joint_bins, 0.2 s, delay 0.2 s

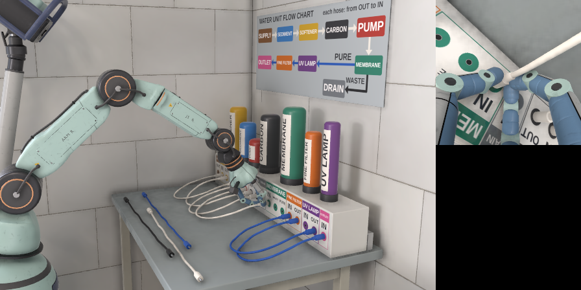R joints 4 28 85 -6 23 -101, 667 -64 55, 52 -9 -85, -16 97 -20, 6, tips 0 -15 145, 4 7 143, -6 7 145. Torso joints 128. Base. Camera 4 -1270 523, 39 90 -20, 92 -39 0

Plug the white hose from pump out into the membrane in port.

128 131 123 128 131 128 72 128 128 128 128 128 128 128 128 128 128 128 128 128
